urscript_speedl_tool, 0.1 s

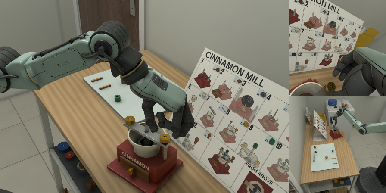R 50 499 609, 0 100 0, 97 0 -23, 37, tips 19 28 148, 31 84 150, 9 84 149, -13 49 80. Base. Camera 668, 0 55 83, 100 0 0

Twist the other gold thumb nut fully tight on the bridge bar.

speedl(in_tool([0.016, -0.032, -0.107, -0.02, -0.04, -0.41]), a=5)
rq_move(174)
set_thumb([0.000, 0.000, 0.000])
set_index([0.000, 0.000, 0.000])
set_middle([0.000, 0.000, 0.000])
set_ring([0.000, 0.000, 0.000])
set_base([0.000, 0.000, 0.00])
